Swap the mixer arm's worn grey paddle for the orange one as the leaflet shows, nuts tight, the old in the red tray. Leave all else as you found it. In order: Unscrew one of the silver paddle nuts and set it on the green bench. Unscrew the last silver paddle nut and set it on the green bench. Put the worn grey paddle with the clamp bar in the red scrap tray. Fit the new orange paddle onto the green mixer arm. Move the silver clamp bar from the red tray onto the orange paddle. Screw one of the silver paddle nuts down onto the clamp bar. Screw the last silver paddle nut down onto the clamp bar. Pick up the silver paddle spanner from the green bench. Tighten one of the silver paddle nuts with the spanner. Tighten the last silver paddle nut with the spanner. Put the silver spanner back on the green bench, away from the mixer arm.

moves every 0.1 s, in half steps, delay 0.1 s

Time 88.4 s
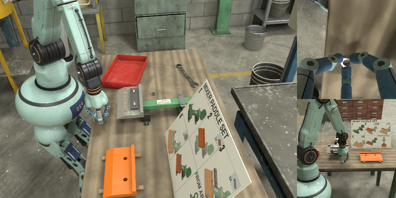C538 R440686455499600500596501473013t500485646i513507646m488507646e419544482

R500524500
R500512500500500500500
hold
Rm516491491
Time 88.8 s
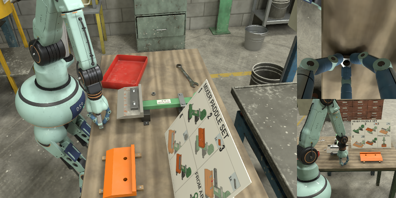C538 R440691455499600500595501469013t500485646i513507646m488507646e423547478

hold
R500500500
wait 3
Rt500511495i487493493m514492492
Rt500504498i494497497m506496497
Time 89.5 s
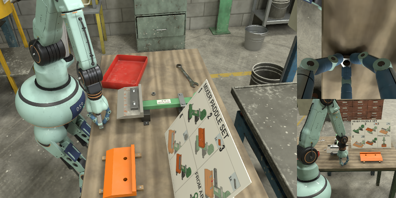C538 R440691455499600500595501470013t500485646i513507646m488507646e422547478

Rt500499500i501500500m499500500
Rt500497500i502501500m498501500
Rt500496500i504502500m496502500
Rt500486500i512508500m487508500
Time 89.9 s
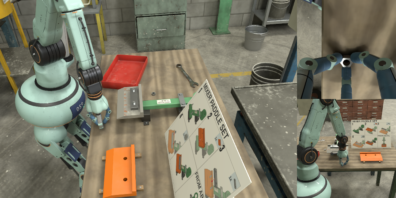C538 R440691455499600500595501470019t500482646i516508646m486508646e422547479

Rt500473499i523514499m474515499
Rt500463498i531518499m465521498
Rt500457497i539523498m456525495
Rt500462499i534520499m456525493
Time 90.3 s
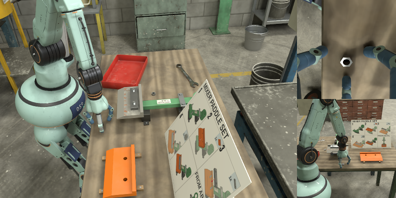C538 R440691455499600500595501470081t500450646i541523646m458525646e422547479

Rt500475501i528516498m477513500
Rt500488501i514508499
Rt500498501i504502501m503498504
Ri498499502
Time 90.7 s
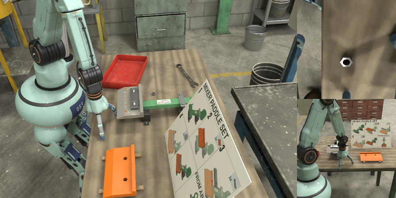C538 R440691455499600500595501470142t500417646i573542645m427542645e422547478

hold
hold
hold
R500488500
R500470500500502500500
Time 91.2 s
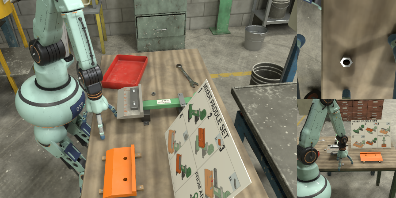C538 R440691455499600500595501470142t500418646i571541647m429541646e422547479

R500450500500512500500
R501434502500522500500
R504416502502536499500
R508400504502552499500
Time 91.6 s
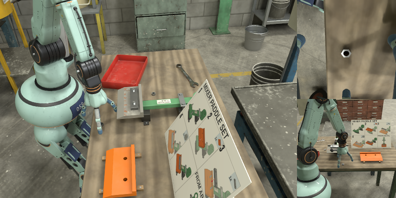C538 R440679455500600500591500458142t500418647i571541647m429541646e411540489

R516418508502564499500
R530444513500576497500i505507497
R534466515502578496500
R534476515504580495500
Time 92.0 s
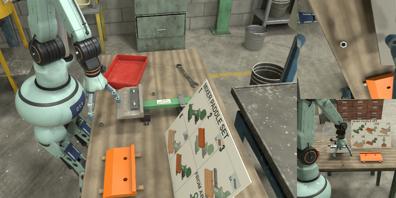C538 R443664457500600500566499425142t500418647i570540647m429541646e404536497

R532480516504580495500
R530482517502582496500
R529484516503580498500i499500500
R529486516505578496500
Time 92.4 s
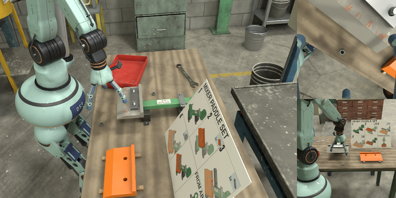C538 R450660460503600499511499401142t500418647i572541646m429541646e402536500

R529488516505580496500
R528490514505580496500
R525494514506578498500
R525494514506578498500
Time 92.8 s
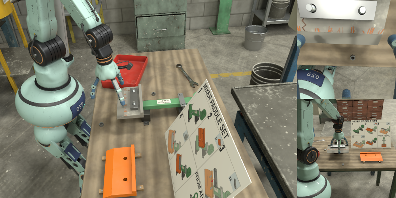C538 R457657464505600500447502415142t500418646i571541646m429541646e402536500

R525494514504580499500
R525496514506580501500
R524496512506574501500
R523496510504564499500
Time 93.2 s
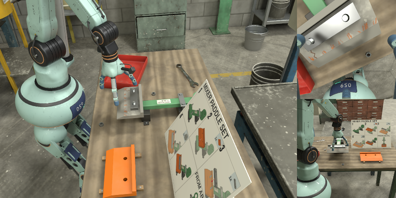C538 R462656466505600500412504454142t500418646i571541646m429541646e404536500

R517496510503552498500
R512498506503536498500
R507500502503520500500
hold
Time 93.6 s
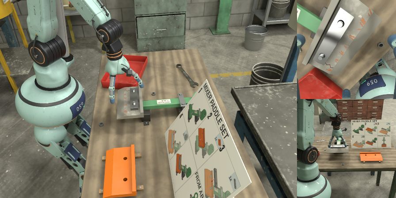C538 R466655468506600500401506491142t500418646i571541646m429541646e405536500

R500500500
hold
Rt500495498i499499500m502499500
Rt500482490
Rt500474483
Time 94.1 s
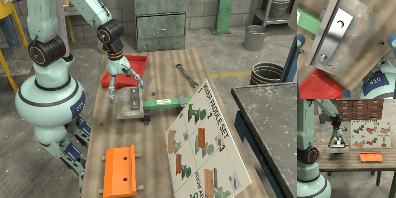C538 R466655468505600501400505494142t500417646i570541646m429540647e405536499

Rt500477483
hold
hold
hold
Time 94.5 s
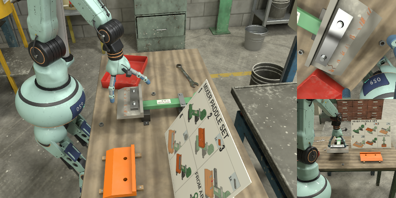C538 R466655468505600501400505494142t500389627i569540646m431540646e405536499

hold
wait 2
R500522500
R500546500
R500566500
